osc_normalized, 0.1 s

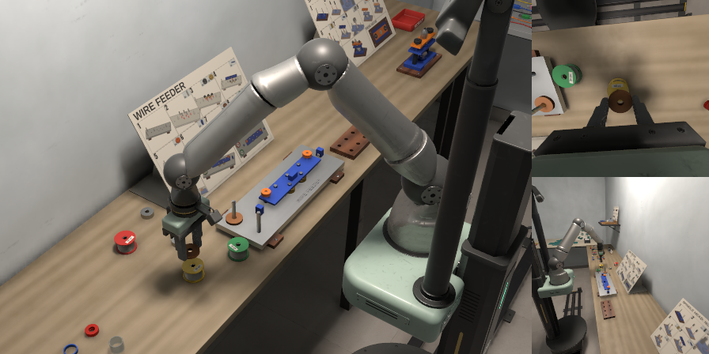R 441 349 95, 0 0 -100, -1 100 0, 42. Base. Camera -342 1155 1201, 45 -63 -63, -82 -58 0

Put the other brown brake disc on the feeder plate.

[-0.038, -0.135, 0.023, 0.000, 0.000, 0.000, 0.42, 0.000, 0.000, 0.000]
